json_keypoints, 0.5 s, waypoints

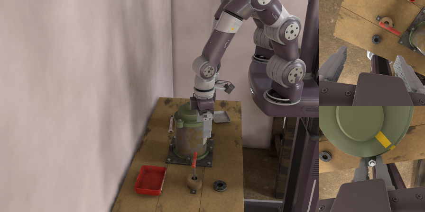R 319 34 966, 0 -1 -100, -5 -100 1, 18. L 346 320 1073, -1 0 -100, 21 -98 0, 94. Base. Camera 355 1351 1728, 12 -87 -48, -99 -11 -5
{"right": {"points": [319.3, 35.0, 1085.5, 319.7, 53.3, 965.3, 317.9, 14.9, 965.7]}, "left": {"points": [346.7, 320.4, 1192.9, 357.6, 264.2, 1073.0, 334.2, 375.8, 1072.8]}, "base": [0.0, 0.0, 0.000]}

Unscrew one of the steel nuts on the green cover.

{"right": {"points": [319.5, 34.9, 1085.9, 312.3, 41.7, 965.8, 326.0, 26.5, 965.9]}, "left": {"points": [346.8, 320.2, 1193.0, 357.7, 263.9, 1073.1, 334.2, 375.5, 1072.8]}, "base": [0.1, -0.1, 0.000]}
